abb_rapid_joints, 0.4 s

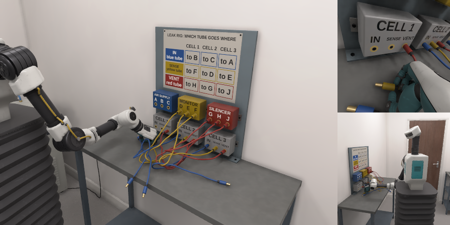R joints 11 17 78 -10 -57 72, 515 -415 -5, 27 15 -95, 49 -87 0, 7, tips 18 31 106, 18 63 107, 7 44 73, -10 41 63, -22 40 57. Torso joints 443. Base. Camera -557 -994 636, 86 37 -36, 40 -91 1
MoveAbsJ [10.9,16.7,78.4,-10.2,-57.4,71.6], vmax, fine, tool0;
g_MoveTo 6.9;
Set_thumb [18.0,31.4,105.7];
Set_index [18.0,62.9,107.4];
Set_middle [6.6,43.8,73.3];
Set_ring [-9.8,40.9,62.6];
Set_little [-21.7,39.8,57.4];
Set_torso [442.6];
Set_base [0.0,0.0,0.0];

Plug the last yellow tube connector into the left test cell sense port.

MoveAbsJ [8.5,20.5,80.5,0.8,-51.9,61.2], vmax, fine, tool0;
g_MoveTo 10.6;
Set_thumb [17.0,29.2,106.6];
Set_index [17.4,64.8,108.2];
Set_middle [6.5,43.9,73.7];
Set_ring [-9.8,40.4,66.0];
Set_little [-21.4,39.8,58.3];
